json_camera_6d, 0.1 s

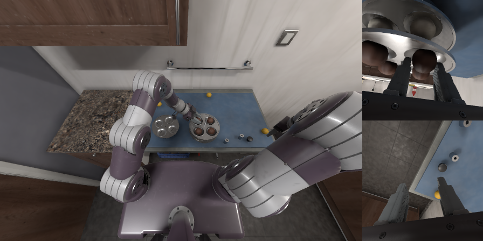R 440 84 560, 7 49 87, -59 -68 44, 50. L 112 -10 782, 70 42 57, 6 -84 54, 39. Base. Head 0 57. Camera 1650, 0 -54 -84
{"right": {"position": [0.440, 0.084, 0.560], "rotation": [-0.805, 0.543, -0.240, -0.589, -0.680, 0.436], "gripper": 0.050}, "left": {"position": [0.112, -0.010, 0.782], "rotation": [-0.708, 0.350, 0.614, 0.059, -0.836, 0.545], "gripper": 0.039}, "base": [0.000, 0.000, 0.000], "head": [0.002, 1.002]}

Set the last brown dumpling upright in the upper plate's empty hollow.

{"right": {"position": [0.440, 0.084, 0.560], "rotation": [-0.804, 0.543, -0.240, -0.589, -0.680, 0.435], "gripper": 0.050}, "left": {"position": [0.112, -0.009, 0.782], "rotation": [-0.707, 0.350, 0.614, 0.058, -0.837, 0.544], "gripper": 0.050}, "base": [0.000, 0.000, 0.000], "head": [0.005, 1.002]}
